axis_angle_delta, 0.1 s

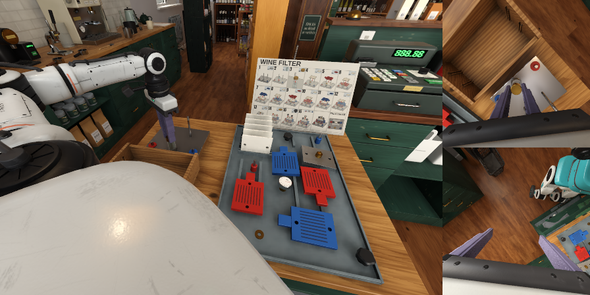R 359 -421 420, 0 0 -100, 0 100 0, 128. L 277 611 92, 0 0 -100, -10 100 0, 29. Base. Head 54 41. Camera 119 68 505, 44 61 -66, 81 -59 0

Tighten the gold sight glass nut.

right position: 0.1 0.0 -0.1
left position: 0.3 -0.1 0.0; rotation: 0.00 0.00 -1.00 29.0; gripper: 0.0
base: 0.0 0.0 0.0
